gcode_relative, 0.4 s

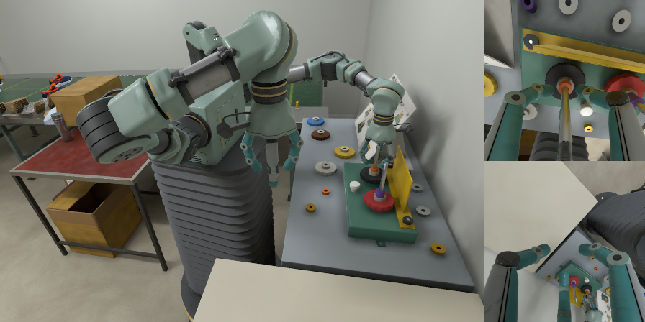R 380 -358 403, 0 0 -100, -34 94 0, 52, tips 0 -34 146, 30 17 146, -29 17 146. L 578 154 135, -1 0 -100, 77 -64 -1, 41, tips 0 29 146, 24 -14 146, -25 -14 146. Base. Camera 541 -806 736, -38 75 -54, 91 39 -10

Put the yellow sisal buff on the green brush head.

T1 G91 G1 X0.0 Y0.0 Z0.0 A0.0 B0.0 C0.0 S51.4
T2 G91 G1 X0.1 Y-0.2 Z29.9 A0.0 B0.0 C0.0 S52.6
T2 M100 (thumb) 0.0 4.6 1.0
T2 M100 (index) 4.3 -2.9 1.0
T2 M100 (middle) -3.5 -2.5 0.5
